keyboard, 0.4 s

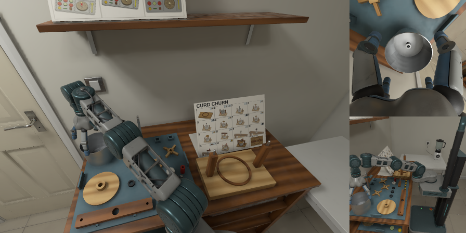R -398 550 540, -7 100 6, -100 -7 -5, 160, tips 0 -92 157, 92 0 158, 0 92 158, -92 0 157. Base. Head -13 38. Camera 708, 0 62 79, 100 0 0

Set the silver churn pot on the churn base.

> a3 r1
